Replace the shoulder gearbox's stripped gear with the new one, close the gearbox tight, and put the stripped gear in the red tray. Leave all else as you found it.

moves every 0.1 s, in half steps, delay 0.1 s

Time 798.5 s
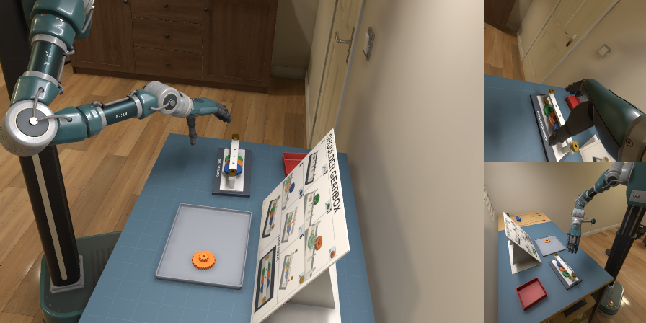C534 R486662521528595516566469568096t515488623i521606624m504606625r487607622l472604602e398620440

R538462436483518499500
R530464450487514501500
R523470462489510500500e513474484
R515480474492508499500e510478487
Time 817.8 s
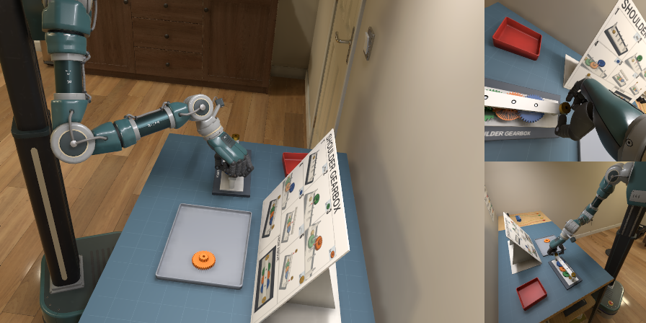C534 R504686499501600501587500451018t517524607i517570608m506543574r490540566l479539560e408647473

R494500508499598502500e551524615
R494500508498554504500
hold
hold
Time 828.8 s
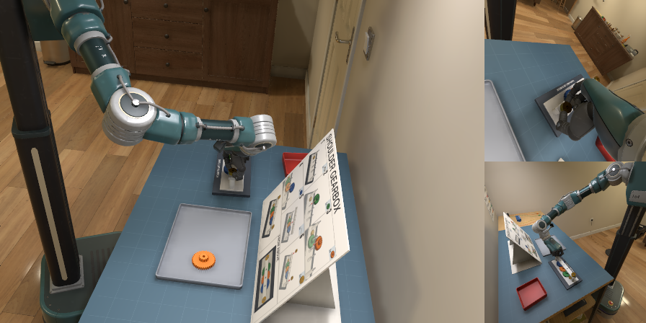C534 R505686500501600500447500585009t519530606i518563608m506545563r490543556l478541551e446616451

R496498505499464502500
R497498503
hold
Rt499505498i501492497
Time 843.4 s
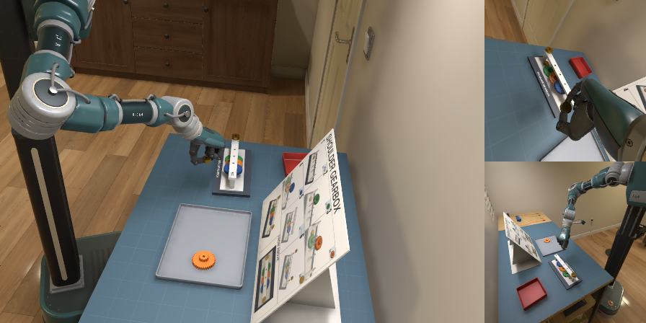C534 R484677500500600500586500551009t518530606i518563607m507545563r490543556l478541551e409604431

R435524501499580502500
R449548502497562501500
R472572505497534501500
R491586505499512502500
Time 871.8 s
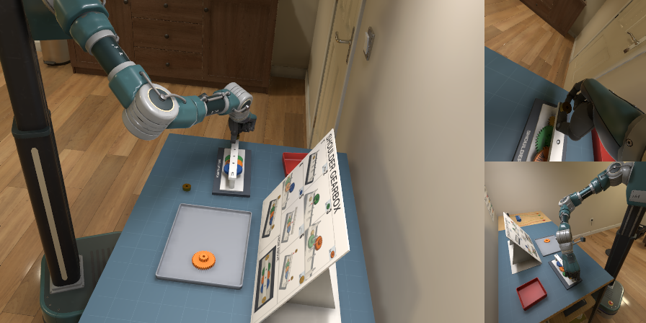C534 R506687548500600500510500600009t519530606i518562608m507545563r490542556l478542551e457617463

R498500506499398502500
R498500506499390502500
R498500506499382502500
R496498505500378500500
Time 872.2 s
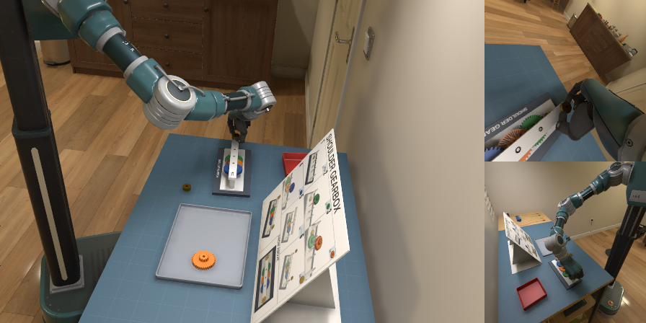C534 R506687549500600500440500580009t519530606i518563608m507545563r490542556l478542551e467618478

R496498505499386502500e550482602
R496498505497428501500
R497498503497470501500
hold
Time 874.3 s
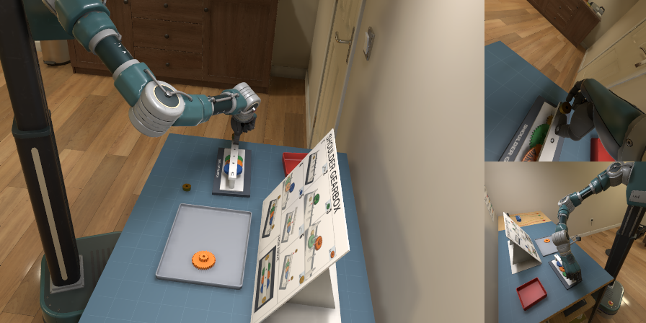C534 R506687548499600499514501599017t517524606i517570608m507544573r490541564l479540558e458617463

R496500500500584500500
R496498500500586500500
R497498501501592498500
R498500499499602497500
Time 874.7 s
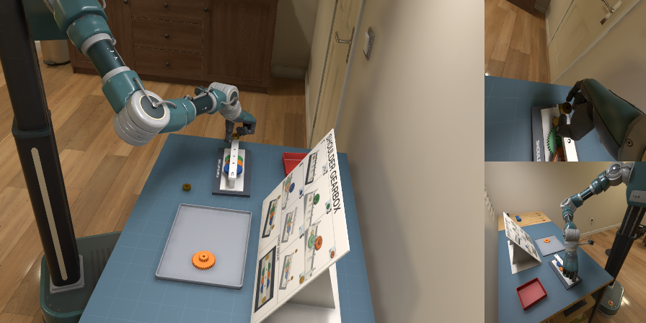C534 R506686548498600500566501575017t517524606i517570608m507543574r490541565l479540559e449623460

R498500499498610499500
R496500500498614499500
R496500500496614498500
R494500500496614498500
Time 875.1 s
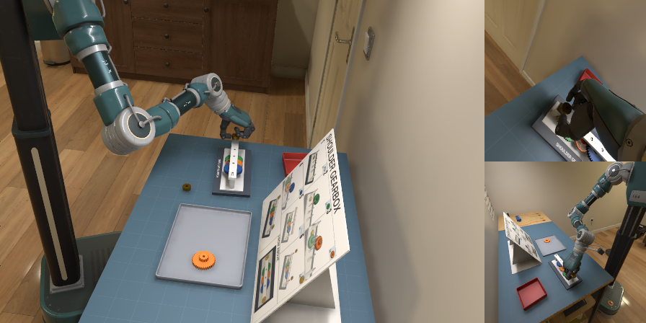C534 R506686548499600502599501512017t517524606i517570608m507543574r490541565l479540559e439638472

R493500501497614501500
R492500503497614501500e499530630
R494500504496590500500
R497498503496548500500
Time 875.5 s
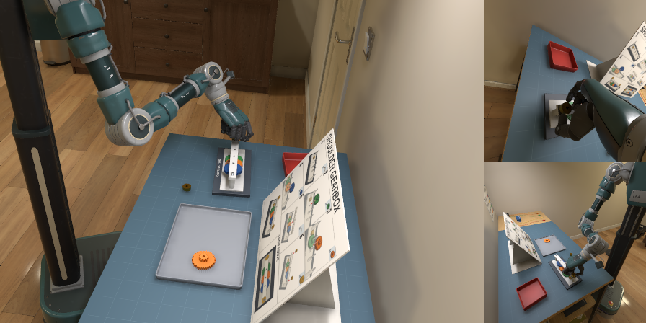C534 R505687548500600502579501438017t517524606i517570608m507543574r490541566l479540559e435648497

R496500500
hold
hold
Rt500503501i500497500
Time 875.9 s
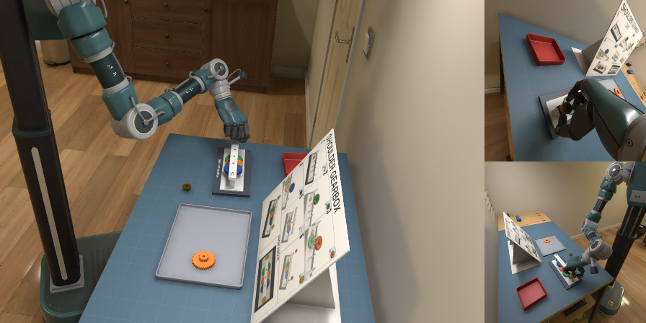C534 R505687548500600500564500423017t517524606i517570608m507543574r490541566l479540559e436649503

Rt500505500i500495500
Ri501495500
Ri501495500
Rt499497500i500499500
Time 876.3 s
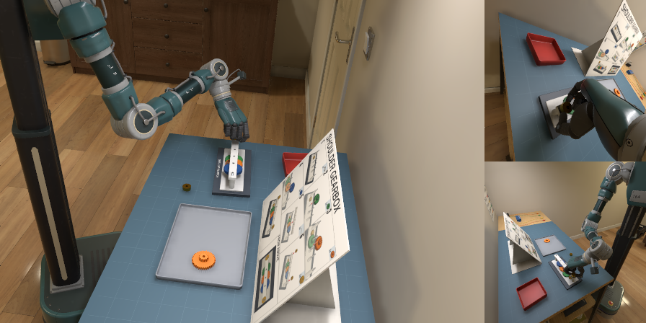C534 R505687548500600500564500423011t517528606i517566608m507543574r490541566l479540559e436649504

Rt500500499i501496498
Rt500505497i501493496m500500497r500500497l500500498
Ri501492496
R497498503500496500500t500502499i500496498m500500497r500500497l501500497
R497498501500472500500m500500497r500500497
R499498502500444500500t500502499i501496498m500500497l501501498
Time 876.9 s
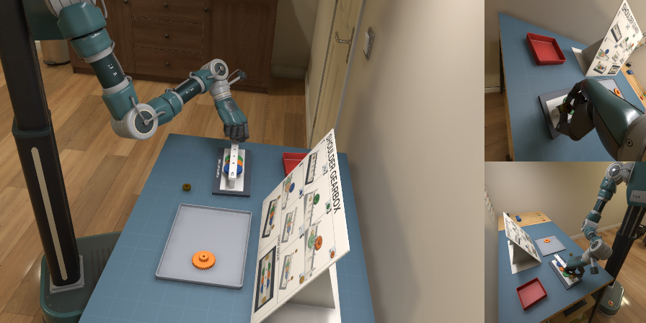C534 R505687548500600500565500424009t517529605i518564607m507543571r490541563l479540557e436649503

R500498500500412500500i501495498m500500497r500500497l500500498e503480399
R502498501500390500500t500505499i501492498m500500497l500500498
R502498501500380500500i501492497m500500497r500501497l500500498
R501498503502378501500t500506498i501492497m500500497l500501498e527432375
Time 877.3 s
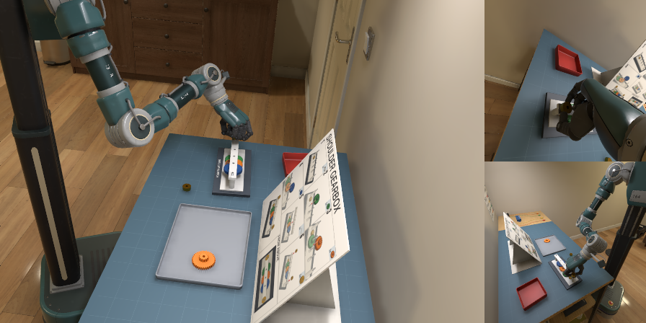C534 R505687548499600499595501468009t517529606i518564607m507543567r491541559l479540554e437645486

R501498503502378501500t501507497i502491496r499501498l500501498
R501498503502380501500t501508497m500501498r499501498
R501498503503392499500l500501499
R500498504504404500500m500501499r500501499e558420460
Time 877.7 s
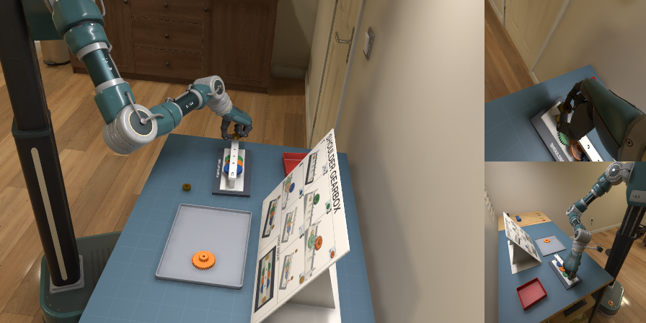C534 R506687548499600499587501550009t517530606i518563608m507544564r490542557l478541552e444631465

R500500504502414501500
R501498503502418501500
R500498504502418501500
R500500504502416501500
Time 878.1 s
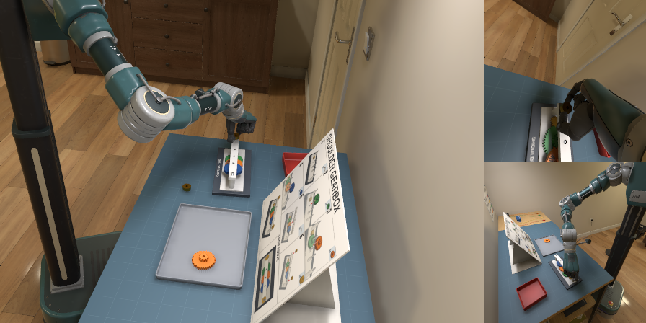C534 R506686548500600499541501591009t518530606i518563608m507545563r490543556l478542551e455617460

R500500504500410500500
R498500506500402500500
R498498506499392502500
R497498507499384502500
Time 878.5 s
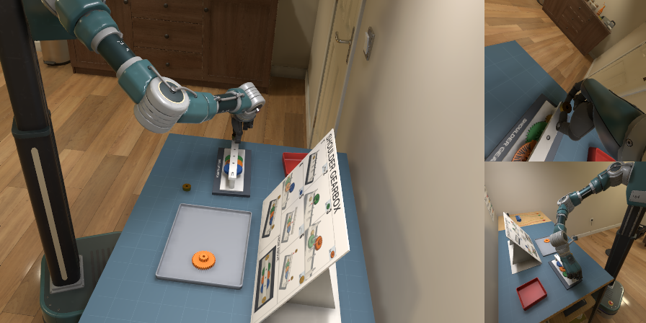C534 R506687549501600500481500598009t518530606i518563608m507545563r490543556l478542551e462616468

R495498507499378502500
R495498507499380502500
R496498505499414502500
R497498503497460501500
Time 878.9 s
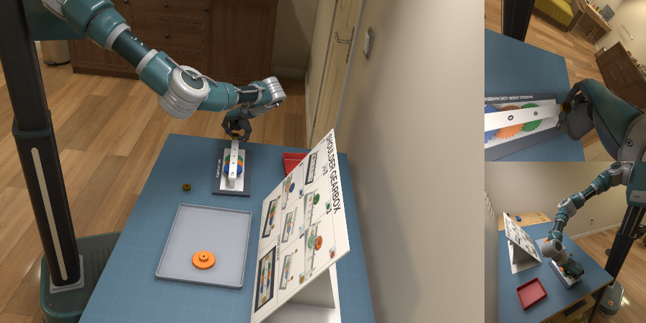C534 R506687549501600501416500554009t519530606i518563608m507545563r490543556l478542551e472615487

hold
hold
Rt499506497i501492497
R498498504499502502500t499503499i500496499
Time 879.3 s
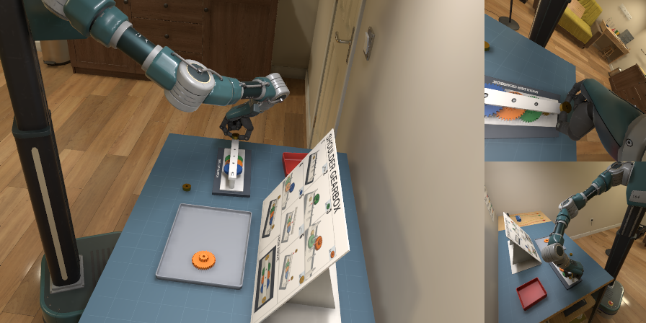C534 R506686549500600501408500539009t519530606i518563608m507545563r490543556l478542551e474615491

R498498504500504500500t500499500i500501500e504494502
R497500503500510500500
R497500503498522499500t500498500i500501500
R497500501497538501500t499497500i500502500
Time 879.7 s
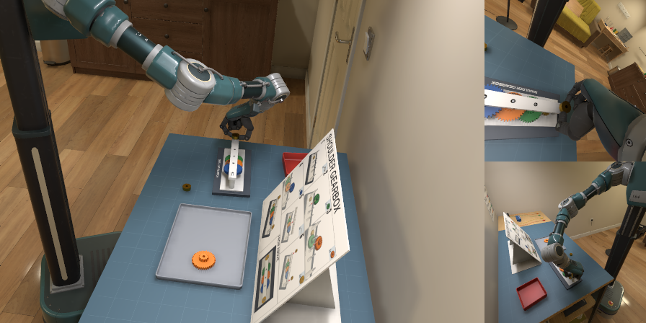C534 R506686549500600501409500541011t519529607i518564608m507545563r490543556l478542551e474614491

R498500499500560500500t499495501i499505500m500500501
R499498497500580500500t498495500m500499505r500498503l500500503
R499498497501598498500t499498500m500499506r500498506l500499504e459506413
R499498497501608498500m500500506r500499504
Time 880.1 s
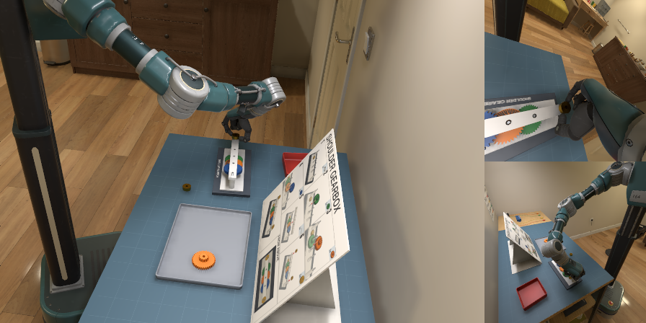C534 R506687549499600500431500572018t518524607i517569608m507544564r490542557l478542552e469616481

R499500497501608498500t500501500m500500506r500500502l501497504
R499498497500604500500m499500505r500500502l501498503
R497498501501596498500l501499503e449512450
R496500500501590498500r500500502
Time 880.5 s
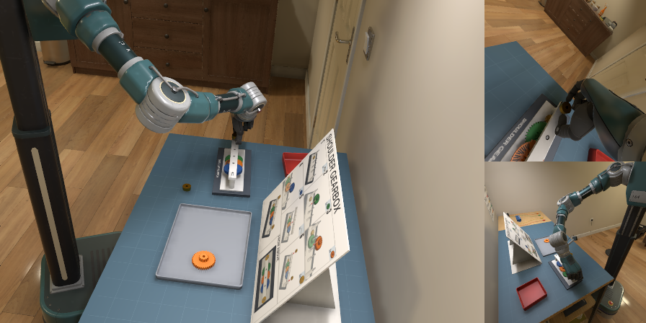C534 R506686549499600499497501600018t517524607i517569608m506544573r490541562l479539557e461616465

R496500500501586498500m500500501r500500502l500500502e451530477
R498498499501584498500r500500502
R496500500501586498500r500500502
R497498501501592498500r500500502
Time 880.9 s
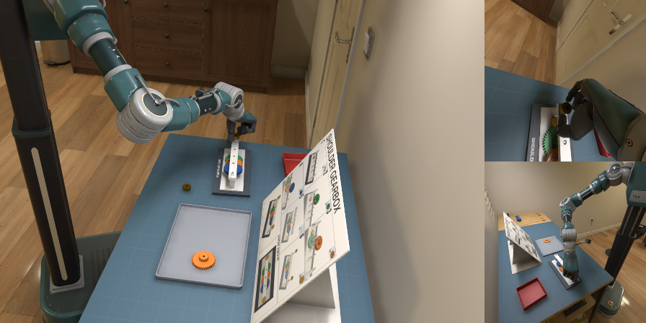C534 R506686548499600500560500580017t517524607i517570608m506544574r490541565l479539560e449623461

R496498500500602500500
R496498498498610499500
R496500498498614499500
R496500500498614499500
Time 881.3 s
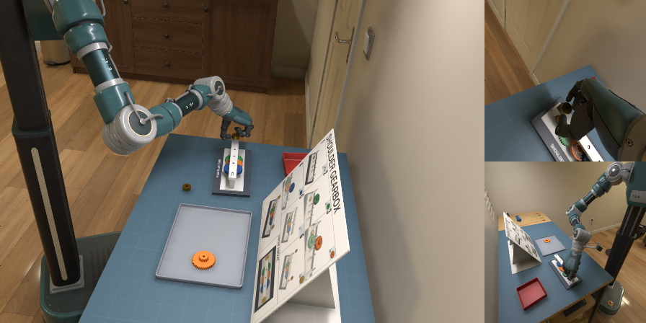C534 R506686548499600501595501531017t517524607i517570608m506544574r490540566l479539560e441635468

R495502502497614501500
R493502501496614500500e491544629
R495500502496614500500
R495498502496590500500
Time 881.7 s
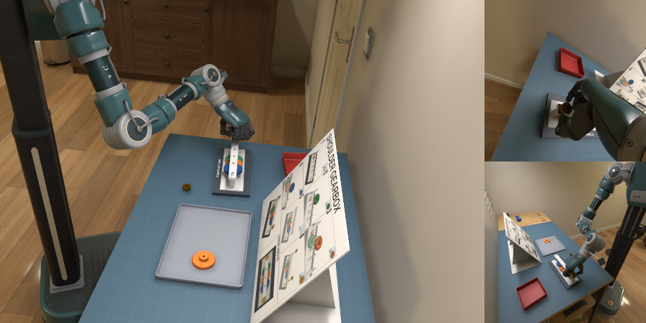C534 R506687548500600502589501455017t517524607i517570608m506544574r490540566l479539560e435647491

R494498504497548501500
R493500501497516501500
hold
hold
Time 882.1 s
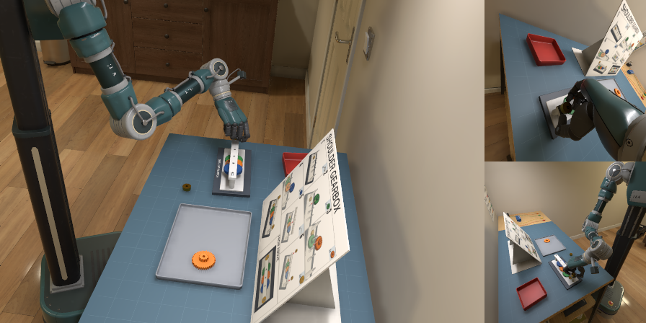C534 R505686548500600500564500423017t517524607i517570608m506544574r490540566l479539560e435649504

Rt500503500i500497500
Rt500505500i500495500
Ri500494500
Ri500494500
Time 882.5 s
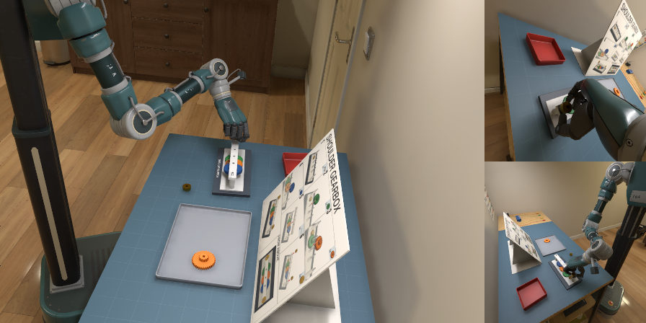C534 R505687548500600500564500423014t517526607i517567608m506544574r490540566l479539560e435649505

Rt500502499i500500499
R497498501t500499499i501497498
Rt500503498i501494497m500500498r500500498l500501498
Rt501506497i502490496m500500497r500500497l501500497
R497498501500496500500t501507497m500500497r500500497l501501497
R497498501500474500500t501508497i502490496m500500497r500500497l501501497
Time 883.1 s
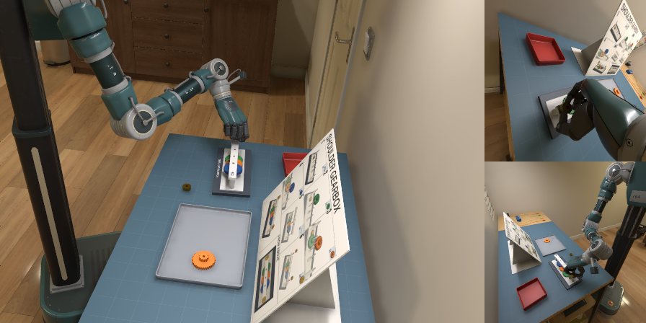C534 R505687548500600500564500423010t517529606i518564608m506544572r490540564l479539557e435649504

R499498502500448500500i501490496m500500497r500500497e502492438
R500498500500420500500t501508497i501490496m500500497r500500497l500500498
R502498501500400500500t500507498i501491497m500500497r500500497l500500498
R502498501500390500500t500504499i501494498m500500497l500500498e513456377
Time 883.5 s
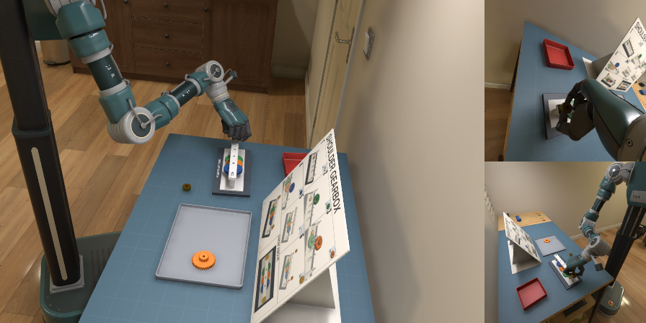C534 R505687548499600500585500447008t518530606i518563608m506544569r490540561l479540555e435648494

R501500503502388501500i501493497m500500497r500501497l500501498
R501500503502390501500t500506497i502492496m500500497l500501498
R501500503502390501500t500507497i502491496
R500500504502390501500t500508496i502491495m500501498r499501499l500501499
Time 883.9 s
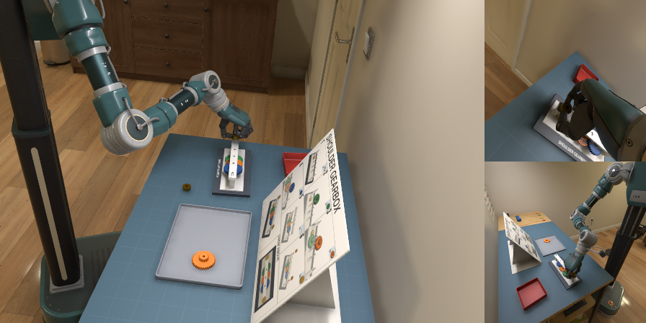C534 R506686548499600499598501520009t518530606i518563608m506544565r490541557l479541552e439638472

R500500504502394501500i502490495
R500498504502402501500r500501499e565416464
R500498504502412501500i501490496r500501499
R501498503502428501500
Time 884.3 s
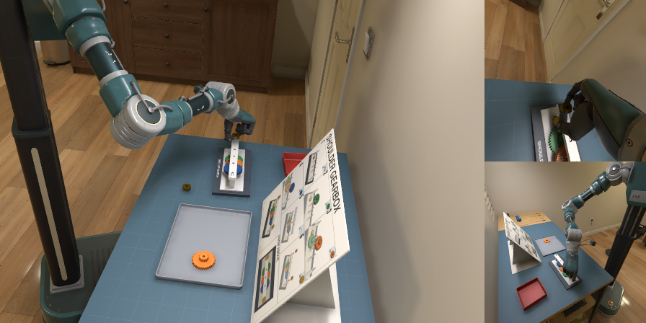C534 R506686548500600499559501581009t518530606i519563608m506545563r490542556l478542551e450622461

R500494504503458499500
R498492504502484501500
hold
hold
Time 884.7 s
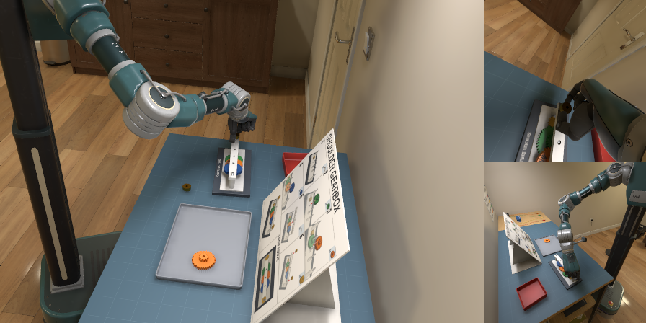C534 R506686548500600500529500596009t519530606i518562608m506545563r490543556l478542551e456616460

Rt499506497i502492496
R499498502
Rt499507497i502491495
R499482502t499508497i501490495
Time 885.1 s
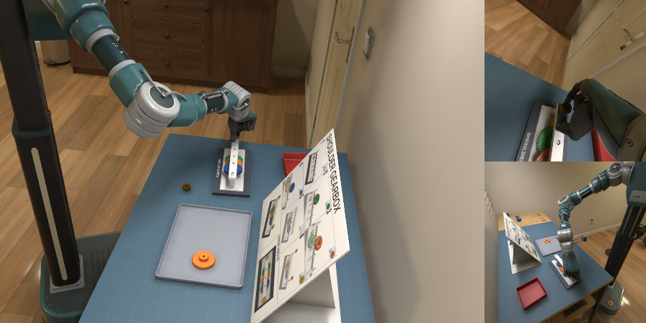C534 R506686548500600500529500596009t519530606i518563609m506545563r490543556l478542551e456616461

R497460503t499507497i501491495
R479454498500520500500t500508496i502490495e484490476
R455464489500548500500t500506497i502492496e457506462
R433480485500568500500t499504498i501494497e438520461
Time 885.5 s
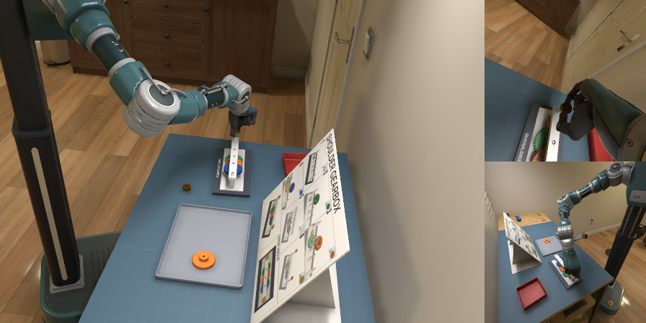C534 R506680549500600500533500594009t518530606i518563608m506545563r490543556l478542551e456614458

R429490483498576499500i501493497
R428498485498580499500t500506497i501491496
R430500486500582500500t500507497i501490495
R430500486500580500500t500508496
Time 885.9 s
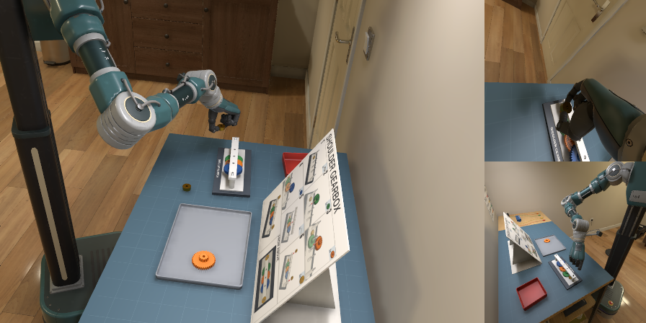C534 R492677545499600500574501567009t518530606i518563609m506545563r490543556l478542551e443620453

R431500484498580499500i502489495
R435516485498576499500
R438538487498570499500
R456562490497548501500
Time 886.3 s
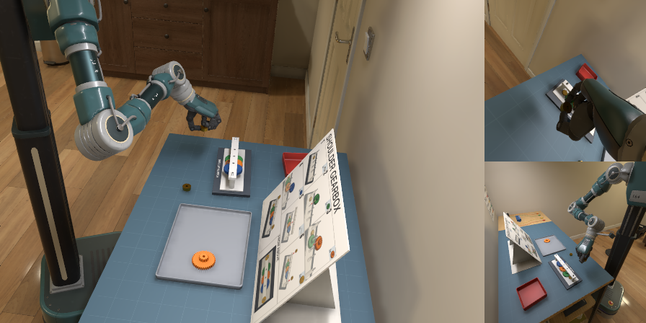C534 R478679541500600501599500513008t518530606i518563608m506545563r490543556l478542551e425636459

R476576496497524501500e466524518
R494584500t500505498i502491496
R497582501t500503499i501493497
R497568501t500504498i501492496
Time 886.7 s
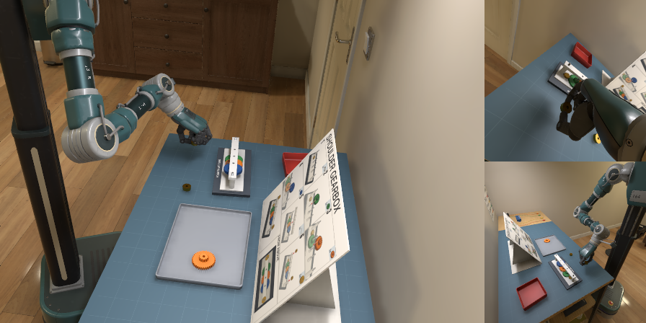C534 R474694540500600500600500496009t518530606i518563609m506545563r490543556l478542551e420640463

R497550503t500506497
R497528501t500507497i502490495
R497512501t500505498i502492496
Rt499502498i501495497
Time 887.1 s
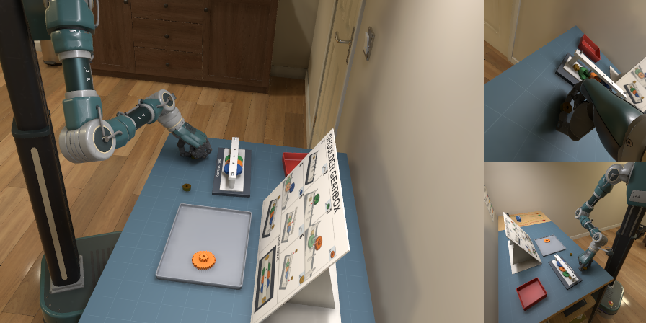C534 R473702540500600500600500496009t518530606i518563608m506545563r490543556l478542551e418641464

hold
hold
Rt500501500i501496499
Ri500499500
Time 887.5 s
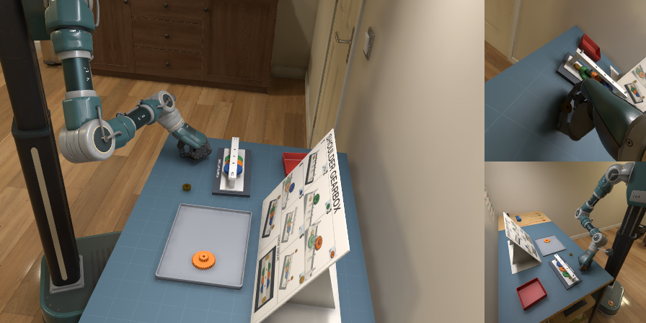C534 R473703540500600500600500496009t518530606i518564608m506545563r490543556l478542551e418641464

Rt500499500i500501500
Rt500498500
Rt500498500i500501500
Rt500497500i500502500
Rt499493500i499507499m500499503r500499502l500499501
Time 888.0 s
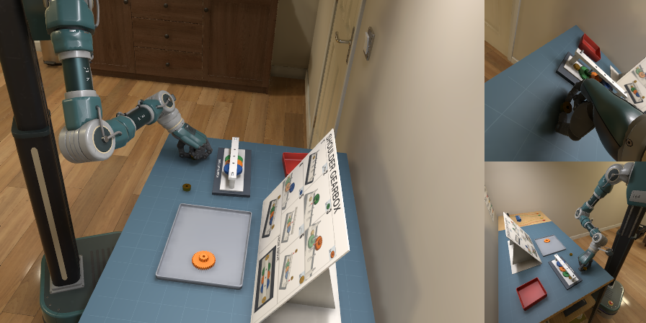C534 R473703540500600500600500496012t518528607i518566608m506545563r490543556l478542551e418641464

Rt499495500m500500506r500497503l501498505
Rm500500506r500498506l500499503
Ri500501500m500500506r500499504l501498503
R497492501m500499505l501498503
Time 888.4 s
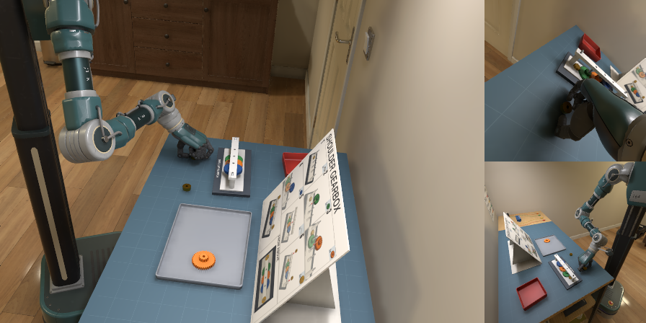C534 R473703540500600500600500496021t517522606i517572607m506544569r490540561l478540555e418641464

R497474501m500499504r500500502
R497458501r500500502l500500502
R499448502r500500502l500500502
R499454502r500500502e515490489
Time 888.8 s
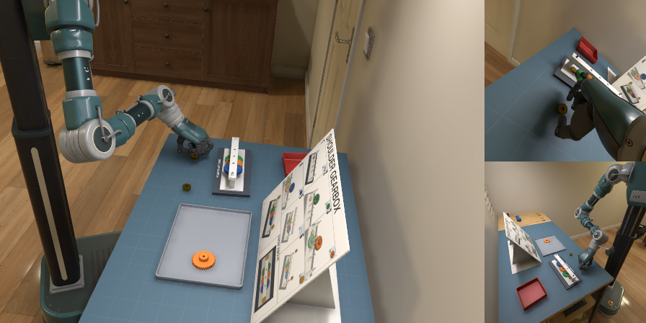C534 R473697540500600500600500496020t517522606i517572608m506543574r490540563l479539558e418641463

R499472502m500500501r500500502e512492492
R497490501l500501501
hold
hold
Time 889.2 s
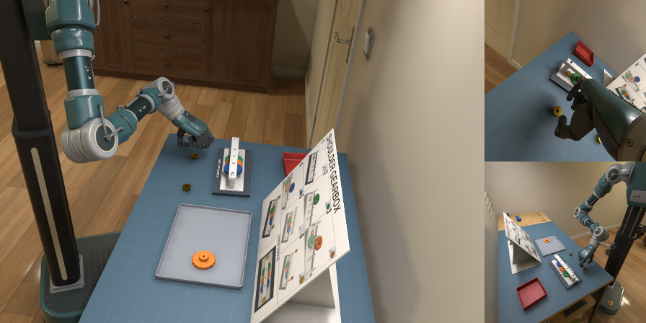C534 R473692540500600500600500496020t517522606i517572608m506543574r490540566l479539559e420640462

hold
Rt500499502i500501503m500500501
Rt501493510i500510512m499502515
Rt502481517i501523517m499518538
Rt499472514i504528512m500549546
Rt499475506i506520504m501558532
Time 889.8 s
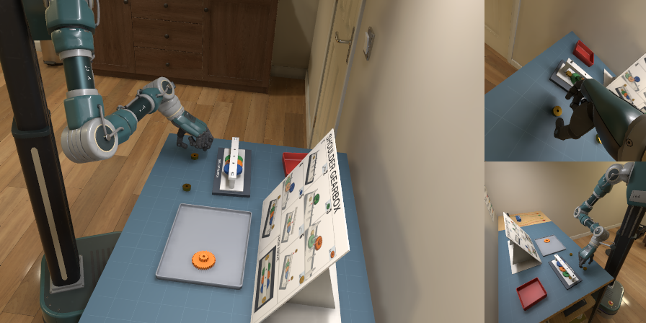C534 R473692540500600500600500496048t519509621i517591624m505552604r490540566l478539560e420640462

Rt497486500i503507500m501540511
Rt498494498i503503499m501520500
hold
Rt499501501i502498501m500499500
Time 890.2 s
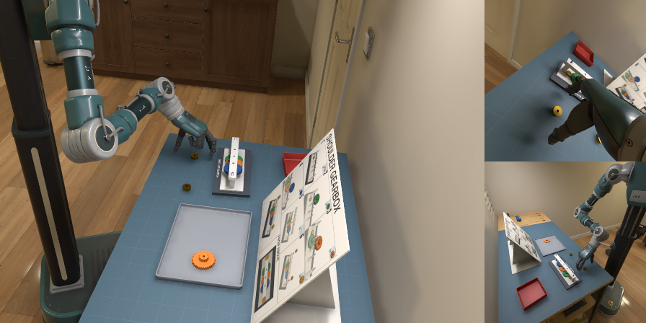C534 R473692540500600500600500496096t516489623i522604625m506602625r490540566l478539560e420640462

R499484502t500507501i501491501m500491500
R499460502t500512501i500486501m500488500
R505432498t500515501i500489500m500488500
R511416494t500513500i500490499m500488500
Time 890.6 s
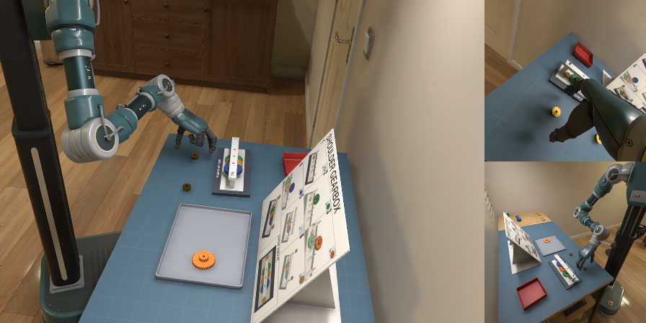C534 R474689540500600500600500496085t515496624i524595626m506597625r490540566l478539560e421639462

R536428481t500513500i500489500m500488500
R566456467t500513500i500488500m500488500e541466474
R588484457t500512500i500488500m500488500e542460468
R594494453t500510500i500489500m500489500
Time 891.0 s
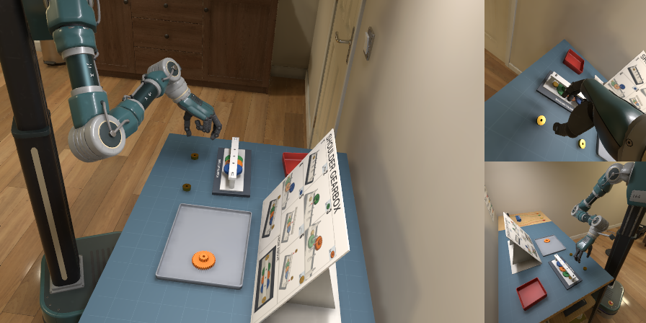C534 R481676536500600500600500497054t515513624i523581625m506581625r490540566l478539560e427635460

R591500454t500501500i500499500m500499500
R586502456i500499500m500499500
R566514467t500502500i500498500m500498500
R538528481501498498500t500505499m500497499
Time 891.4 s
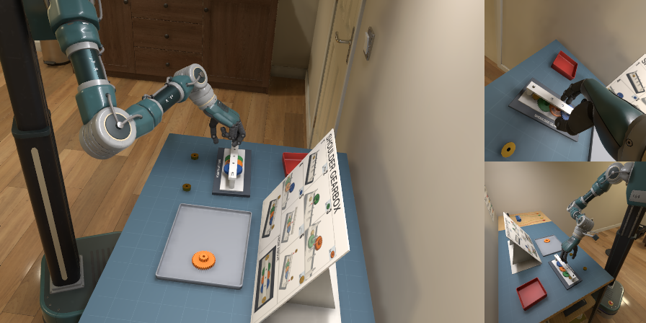C534 R500676527499600500600501496040t515519624i524574625m506574625r490540566l478539560e433629456

R511528494t500501500i500499500m500499500
R498514499t500501500i500499500
Rt500506499i500496499m500497499r500500499l500500499
R497500501t500502500i500499500m500499500r500500501l501500500
